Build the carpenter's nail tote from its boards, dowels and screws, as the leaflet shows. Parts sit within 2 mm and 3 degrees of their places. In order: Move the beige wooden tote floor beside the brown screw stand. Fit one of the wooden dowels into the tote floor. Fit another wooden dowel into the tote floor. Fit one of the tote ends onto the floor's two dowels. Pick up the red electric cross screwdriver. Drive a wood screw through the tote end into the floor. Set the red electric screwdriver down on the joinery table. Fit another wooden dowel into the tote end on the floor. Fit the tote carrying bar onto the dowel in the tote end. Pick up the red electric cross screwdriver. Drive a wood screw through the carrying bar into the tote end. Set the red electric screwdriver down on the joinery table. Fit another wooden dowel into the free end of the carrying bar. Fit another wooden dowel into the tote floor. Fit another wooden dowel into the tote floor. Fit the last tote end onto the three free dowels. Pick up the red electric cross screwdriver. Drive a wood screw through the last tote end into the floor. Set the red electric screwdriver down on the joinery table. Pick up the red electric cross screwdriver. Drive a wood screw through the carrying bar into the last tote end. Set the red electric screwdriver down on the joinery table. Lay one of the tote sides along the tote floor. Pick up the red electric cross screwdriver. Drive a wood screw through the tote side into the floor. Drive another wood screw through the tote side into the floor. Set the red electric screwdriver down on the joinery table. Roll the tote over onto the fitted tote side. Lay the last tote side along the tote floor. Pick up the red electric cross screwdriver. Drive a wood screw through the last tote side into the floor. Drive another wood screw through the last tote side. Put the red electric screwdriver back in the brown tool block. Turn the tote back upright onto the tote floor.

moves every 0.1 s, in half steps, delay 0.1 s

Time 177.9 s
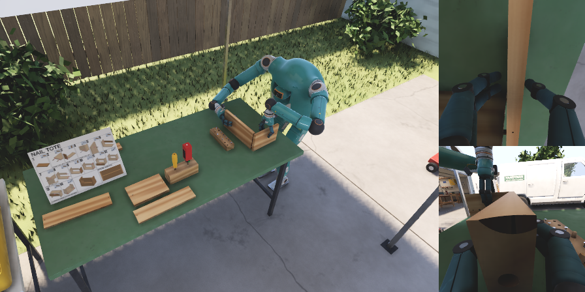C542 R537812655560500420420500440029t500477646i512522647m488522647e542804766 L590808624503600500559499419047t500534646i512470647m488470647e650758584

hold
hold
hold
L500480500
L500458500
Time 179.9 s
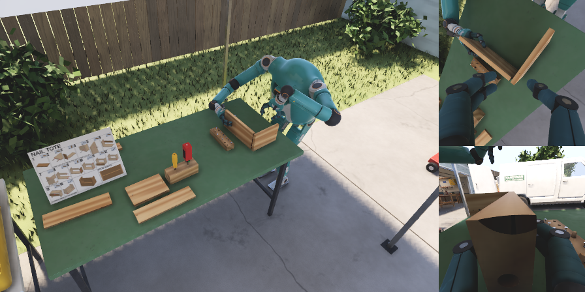C542 R537812655560500420420500440029t500477646i512522647m488522647e542804766 L585763614471590533588538472051t500534646i512466647m488467647e669739581

L493490483525474506500
L493494483525474506500
L492500485525474506500
L493508483526476504500
L491518480528478503500
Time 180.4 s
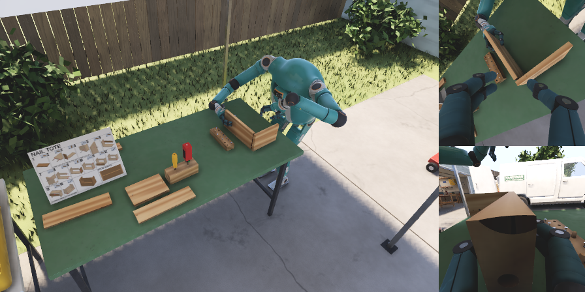C542 R537811655560500420420500440029t500477646i512522647m488522647e542804766 L583762609457579544589546504051t500534646i512466647m488467647e678741581

L491530480530478501500
L491538482530480501500
L491542484530480501500
L492542485532480501500
L494542485532480501500
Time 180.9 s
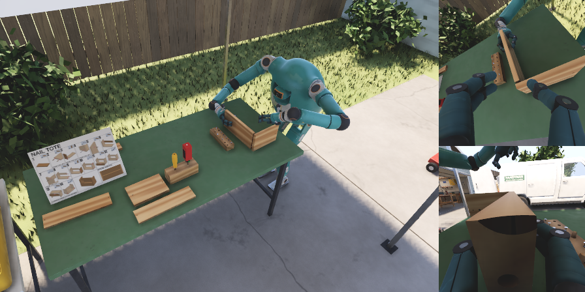C542 R537812655560500420420500440029t500477646i512522647m488522647e542804766 L580771605447564556585542533051t500534646i512466647m488467647e684748581

L492544485530480501500
L492556485529484499500
L491570484527488498500
L491582482529488497500
L491592482533488498500
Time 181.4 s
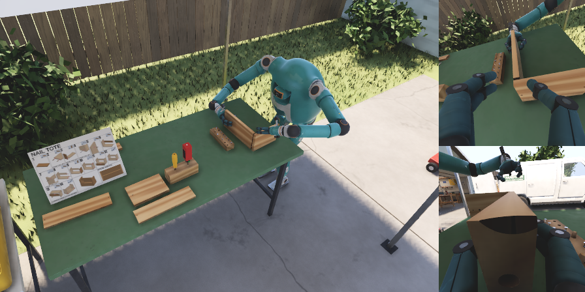C542 R537812655560500420420500440029t500477646i512522647m488522647e542804766 L578788601438548563578528555051t500534646i512466647m488467647e686760582

L491596482535488498500
L491596484535488498500
L491590484533488498500e481588525
L492582488529490497500e480592531
L488558500519492497500e483572528
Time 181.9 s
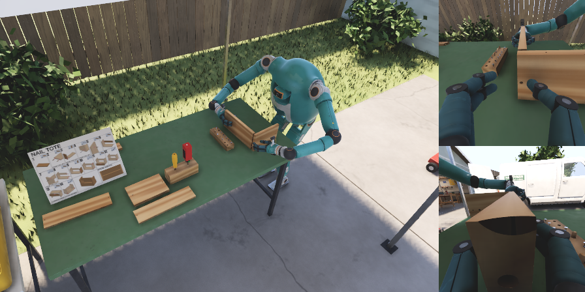C542 R537812655560500420420500440029t500477646i512522647m488522647e541804766 L575812596432528568572507569051t500534646i512466647m488467647e681783588

L486530512510496500500
L490508510
hold
hold
hold
L493498503
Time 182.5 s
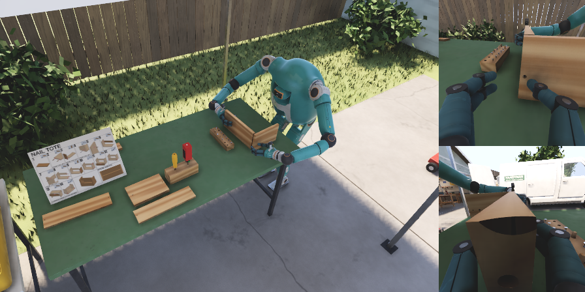C542 R537811655560500420420500440029t500477646i512522647m488522647e541804766 L573816598431525568571504571051t500534646i512466647m488467647e680789591

R500500498 L489498506
L490500509
L495502507
L497500504
L497500504
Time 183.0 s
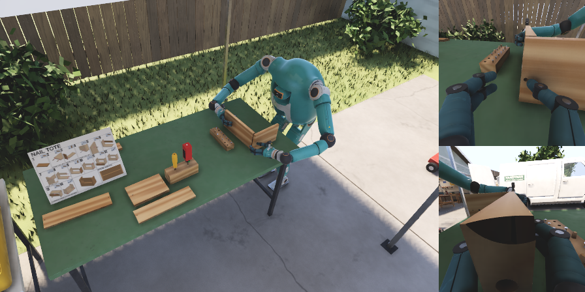C542 R538811655560500420420500440029t500477646i512522647m488522647e541804765 L572816599431525568571504570050t500534646i512466647m488467647e679789591

hold
hold
hold
R503500496 L497500504
R505500493 L495500507
R508500491 L492500509
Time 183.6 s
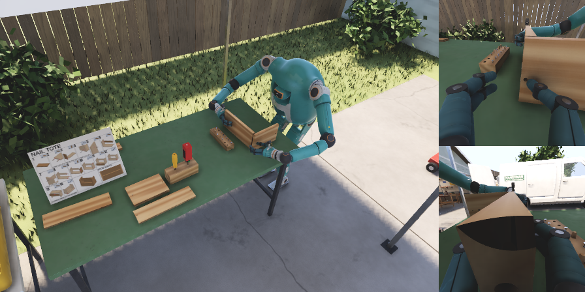C542 R537812655560500420420500440029t500477646i512522647m488522647e541804765 L571816600431525568571504570050t500534646i512466647m488467647e678789591

R510500490 L492500511t500501500
hold
L492500509
Lt500503501
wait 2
R513500486 L489500514t500504501
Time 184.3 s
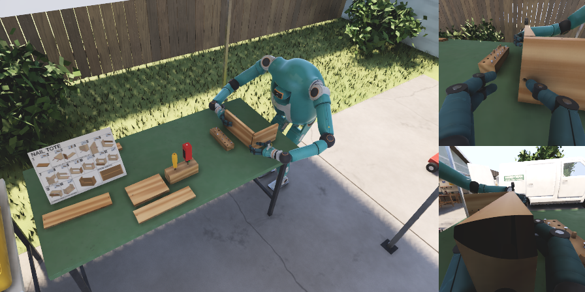C542 R537812655560500420420500440029t500477646i512522647m488522647e541804765 L571816600432525568571504570049t500532645i512466647m488467647e678789591

R518500481 L484500520
R522500477 L482500523t500505502
R524500476 L481500525
R524498476 L481500525502496500500t500506503
R524498476 Lt500507503
Lt500509503
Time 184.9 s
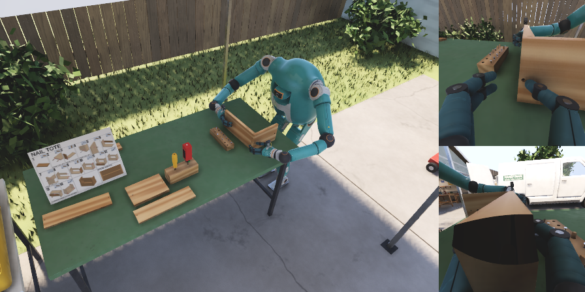C542 R537812654559500420420501441029t500477646i512522647m488522647e542804765 L571816601432526569572504569046t500530644i512466647m488467647e677789591

Lt500510504
Lt500511504
hold
Lt500512504
R527500474 L479500527t500512503
R529500472 L477500529t500513503
L479500531
L479500531t500512503
